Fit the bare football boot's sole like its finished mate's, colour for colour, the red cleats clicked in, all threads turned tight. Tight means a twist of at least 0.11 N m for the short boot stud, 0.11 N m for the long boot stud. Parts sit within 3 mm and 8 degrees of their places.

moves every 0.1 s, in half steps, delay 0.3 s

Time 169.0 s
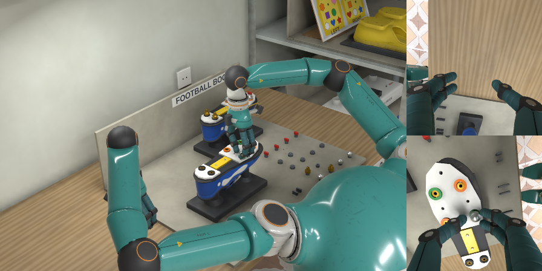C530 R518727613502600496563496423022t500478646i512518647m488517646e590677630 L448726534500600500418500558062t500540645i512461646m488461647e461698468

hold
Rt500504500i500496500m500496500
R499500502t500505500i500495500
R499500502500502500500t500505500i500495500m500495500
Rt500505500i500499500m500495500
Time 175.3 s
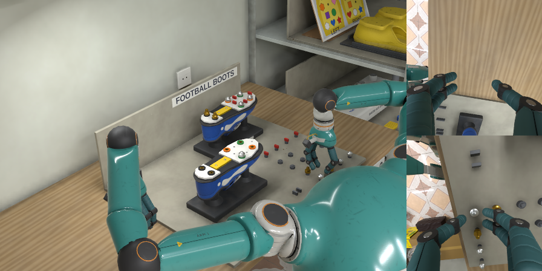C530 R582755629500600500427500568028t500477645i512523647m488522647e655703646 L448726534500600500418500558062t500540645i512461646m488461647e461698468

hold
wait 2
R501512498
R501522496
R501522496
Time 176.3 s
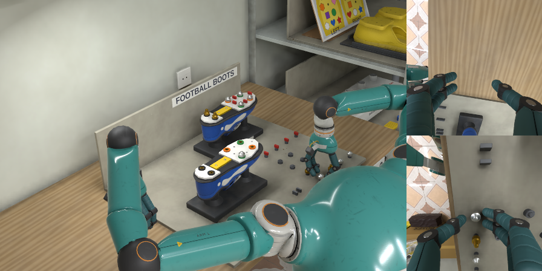C530 R582760628500600500424500565028t500477645i512523647m488522647e655705646 L448726534500600500418500558062t500540645i512461646m488461647e461698468

hold
Rt500505500i500495500m500495500
hold
Rt500505500i500495500m500495500
Rt500505500i500494500m500495500
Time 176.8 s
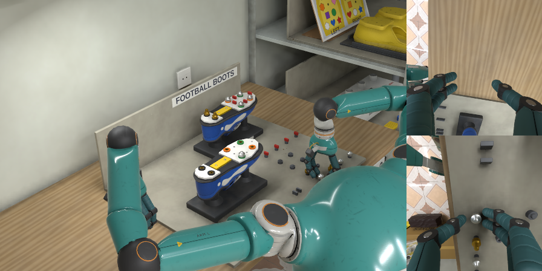C530 R582761628500600500424500566026t500478645i512522647m488521647e655706646 L448726534500600500418500558062t500540645i512461646m488461647e461698468

Rt500505500i500495500m500495500
Rt500505500i500494500m500495500
Rt500499500i500494500m500499500
Rt500499500i500497500
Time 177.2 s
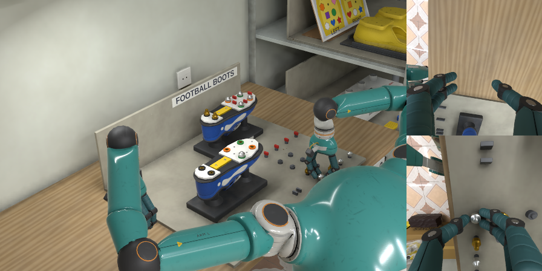C530 R582761628500600500424500566013t500485645i512515647m488515647e655706646 L448726534500600500418500558062t500540645i512461646m488461647e461698468

Rt500505498i500497498m500496498
Rt500510497i500496498m500493498
Rt500508497m500494498
Rt500508497i500495498m500494498
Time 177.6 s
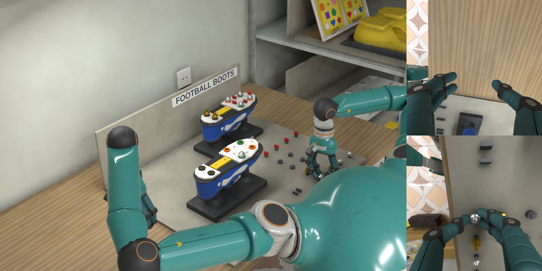C530 R582761628500600500424500566011t500485646i512512647m488514647e655706646 L448726534500600500418500558062t500540645i512461646m488461647e461698468

Rm500493498
hold
hold
R500496500
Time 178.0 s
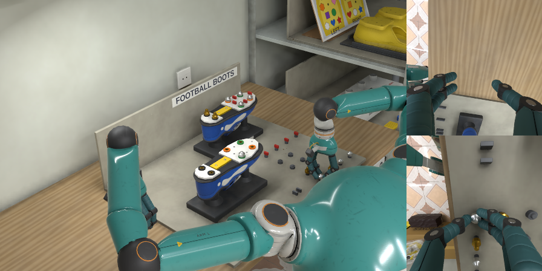C530 R582761628500600500424500566009t500487645i512512647m488514647e655706646 L448726534500600500418500558062t500540645i512461646m488461647e461698468

R500490500
R500476500
R496460499500498500500
R481438498500494500500
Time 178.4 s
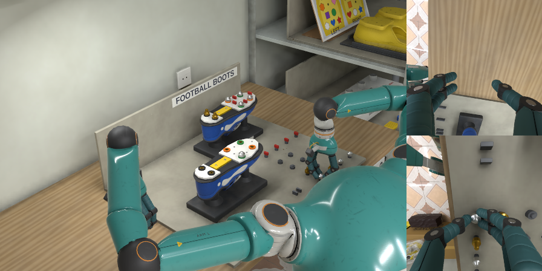C530 R582760628500600500424500566009t500487645i512512647m488514647e655706646 L448726534500600500418500558062t500540645i512461646m488461647e461698468

R464422498500490500500
R442418496500486500500
R425422496500482500500e410470512
R415432496498480499500e406458504
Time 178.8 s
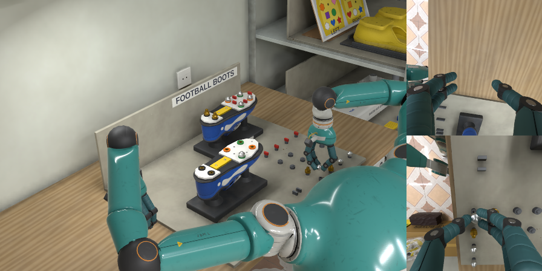C530 R578748628500600500422500562009t500487645i512512647m488514647e650702647 L448726534500600500418500558062t500540645i512461646m488461647e461698468

R408440495500480500500e406448494
R404444494500480500500e407442484
R402450493500480500500e404448477
R399456494500480500500e409454471
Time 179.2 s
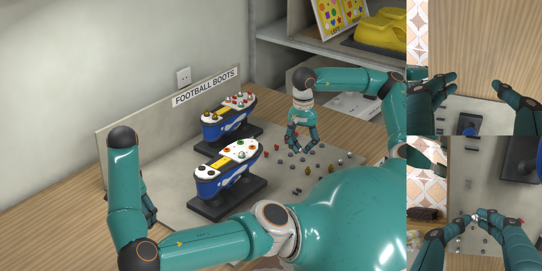C530 R563734627500600499415501552009t500487645i512512647m488514647e635696648 L448726534500600500418500558062t500540645i512461646m488461647e461698468

R396462494502480501500t500508497i500494498m500493497e405464466
R394468494500482503500t500509496i500493497m500492496e402478463
R394474494500482503500t500510496i500492497m500491497
R400486496502480501500i500493497m500491497
